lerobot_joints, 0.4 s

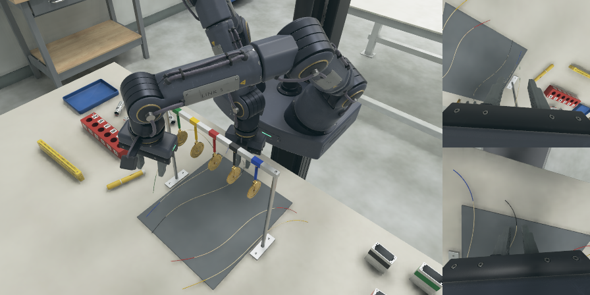R joints -38 53 10 113 -43 35 65, 310 72 898, 4 1 -100, -33 94 0, 20. L joints -15 53 11 51 -17 82 -131, 598 29 1091, -3 -18 -98, 42 -90 16, 42. Torso joints 575. Base. Camera 845 476 1654, -51 -47 -72, -68 73 0
{"right_j1.pos": -38.3, "right_j2.pos": 53.1, "right_j3.pos": 10.0, "right_j4.pos": 112.7, "right_j5.pos": -43.2, "right_j6.pos": 35.2, "right_j7.pos": 65.3, "right_grip.pos": 18, "left_j1.pos": -14.7, "left_j2.pos": 53.3, "left_j3.pos": 10.5, "left_j4.pos": 50.9, "left_j5.pos": -17.0, "left_j6.pos": 81.6, "left_j7.pos": -130.6, "left_grip.pos": 38, "t1.pos": 575.1, "forward.pos": 0.0, "left.pos": 0.0, "turn_left.pos": 0.0}

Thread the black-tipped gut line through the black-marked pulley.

{"right_j1.pos": -38.3, "right_j2.pos": 53.5, "right_j3.pos": 9.8, "right_j4.pos": 112.4, "right_j5.pos": -43.0, "right_j6.pos": 35.1, "right_j7.pos": 65.5, "right_grip.pos": 18, "left_j1.pos": -15.4, "left_j2.pos": 50.8, "left_j3.pos": 10.1, "left_j4.pos": 50.1, "left_j5.pos": -16.2, "left_j6.pos": 86.0, "left_j7.pos": -127.1, "left_grip.pos": 38, "t1.pos": 575.0, "forward.pos": 0.0, "left.pos": 0.0, "turn_left.pos": 0.0}
